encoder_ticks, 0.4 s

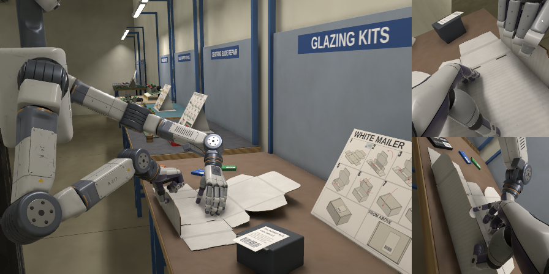R joints -13 36 -21 132 21 -49 -6, 403 -141 65, 34 4 -94, 70 66 28, 26, tips 14 19 106, 16 76 107, 6 43 74, -10 40 66, -21 39 60. L joints 61 -5 -81 36 111 -67 -62, 515 -122 17, -33 -4 -94, 6 100 -7, 96, tips 17 15 122, 21 -106 124, 4 -106 125, -15 -109 121, -28 -104 102. Torso joints 805. Base. Camera 92 -1280 480, 35 92 -18, 93 -36 -3
1899,2455,1814,3546,2291,1492,1979,26,14,19,106,16,76,107,6,43,74,-10,40,66,-21,39,60,2745,1995,1123,2454,3315,1288,1337,96,17,15,122,21,-106,124,4,-106,125,-15,-109,121,-28,-104,102,805,0,0,2048

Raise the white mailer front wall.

1863,2465,1815,3564,2306,1466,1999,27,16,17,106,16,77,108,6,43,75,-10,40,66,-21,39,60,2733,1962,1124,2376,3319,1276,1291,91,4,6,122,21,-106,124,1,-108,126,-14,-105,122,-28,-104,102,804,0,0,2048
